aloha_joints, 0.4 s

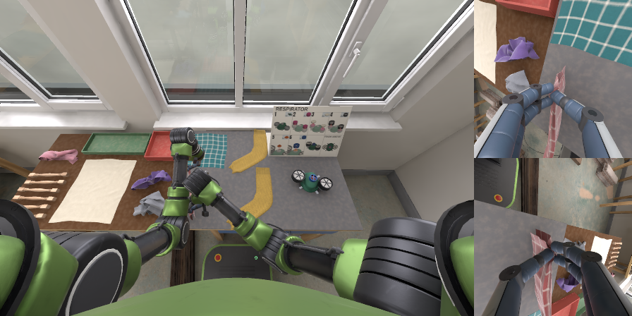R joints -54 11 101 -4 -114 -57, 316 201 888, -19 54 -82, -27 77 57, 0, tips 0 -8 145, 12 5 146, -12 7 147. L joints -1 12 100 15 -108 108, 523 244 888, -8 41 -91, 19 -89 -42, 0, tips 0 5 145, 12 -7 147, -12 -6 147. Torso joints 641. Base. Head 0 57. Camera 103 2 1633, 54 0 -84, 0 -100 0
[-0.017, 0.213, 1.754, 0.268, -1.891, 1.889, 0.00, 0.000, 0.005, 0.145, 0.012, -0.007, 0.147, -0.012, -0.006, 0.147, -0.941, 0.185, 1.762, -0.078, -1.994, -1.000, 0.00, 0.000, -0.008, 0.145, 0.012, 0.005, 0.146, -0.012, 0.007, 0.147, 0.641, 0.000, 0.000, 0.000, 0.002, 0.999]

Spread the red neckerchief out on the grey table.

[-0.065, 0.210, 1.687, 0.259, -1.811, 1.913, 0.00, 0.000, -0.016, 0.133, 0.012, 0.010, 0.139, -0.012, 0.011, 0.138, -0.904, 0.134, 1.759, -0.079, -1.938, -1.034, 0.00, 0.000, 0.013, 0.134, 0.012, -0.010, 0.139, -0.012, -0.010, 0.138, 0.641, 0.000, 0.000, 0.000, 0.002, 0.999]
